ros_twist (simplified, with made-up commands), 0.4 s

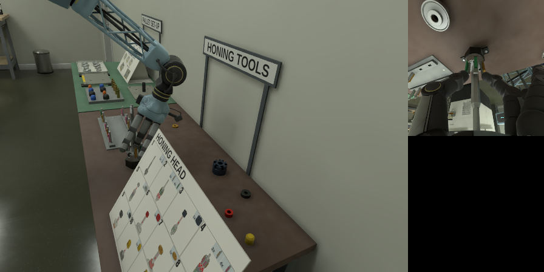R 632 -232 118, -22 34 -92, -90 -44 5, 27, tips 0 -28 176, 30 120 161, 0 23 178, -30 118 163. Camera 15 -759 580, 80 36 -48, 45 -89 9

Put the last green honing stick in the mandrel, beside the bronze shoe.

twist: {linear: {x: 0.002, y: -0.001, z: 0.009}, angular: {x: 0.00, y: 0.00, z: 0.00}}
gripper: {position: 0.025}
thumb: {thumb_x: 0.000, thumb_y: 0.018, thumb_z: -0.001}
index: {index_x: 0.000, index_y: 0.008, index_z: -0.008}
middle: {middle_x: 0.000, middle_y: 0.000, middle_z: 0.000}
ring: {ring_x: 0.000, ring_y: 0.003, ring_z: -0.004}
